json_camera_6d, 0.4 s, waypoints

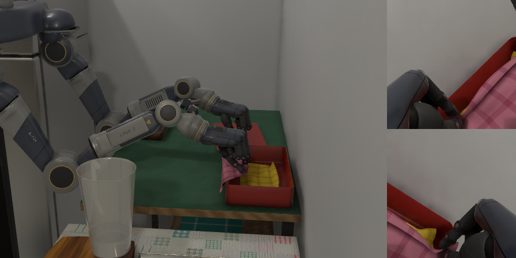R 131 95 1252, 44 87 21, 88 -37 -31, 0, tips 13 36 124, 22 46 124, 7 45 63, -10 43 56, -22 42 51. L 151 31 1440, 41 91 10, -81 30 51, 0, tips 15 -37 125, 17 -50 125, 7 -45 62, -10 -43 56, -22 -42 51. Base. Camera 590, 0 -95 -32
{"right": {"position": [0.131, 0.095, 1.252], "rotation": [0.190, -0.320, 0.928, 0.876, -0.372, -0.308], "gripper": 0.000, "thumb": [0.013, 0.036, 0.124], "index": [0.022, 0.046, 0.124], "middle": [0.007, 0.045, 0.063], "ring": [-0.010, 0.043, 0.056], "little": [-0.022, 0.042, 0.051]}, "left": {"position": [0.151, 0.031, 1.440], "rotation": [-0.430, 0.293, -0.854, -0.805, 0.303, 0.510], "gripper": 0.000, "thumb": [0.015, -0.037, 0.125], "index": [0.017, -0.050, 0.125], "middle": [0.007, -0.045, 0.062], "ring": [-0.010, -0.043, 0.056], "little": [-0.022, -0.042, 0.051]}, "base": [0.000, 0.000, 0.000]}

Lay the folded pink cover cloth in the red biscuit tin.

{"right": {"position": [0.186, 0.125, 1.256], "rotation": [0.223, -0.315, 0.922, 0.891, -0.319, -0.324], "gripper": 0.000, "thumb": [0.016, 0.047, 0.121], "index": [0.020, 0.036, 0.120], "middle": [0.007, 0.045, 0.063], "ring": [-0.010, 0.043, 0.055], "little": [-0.021, 0.041, 0.051]}, "left": {"position": [0.207, 0.059, 1.444], "rotation": [-0.460, 0.285, -0.841, -0.809, 0.256, 0.529], "gripper": 0.000, "thumb": [0.016, -0.052, 0.120], "index": [0.019, -0.037, 0.120], "middle": [0.007, -0.045, 0.062], "ring": [-0.010, -0.043, 0.056], "little": [-0.021, -0.041, 0.052]}, "base": [0.000, 0.000, 0.000]}
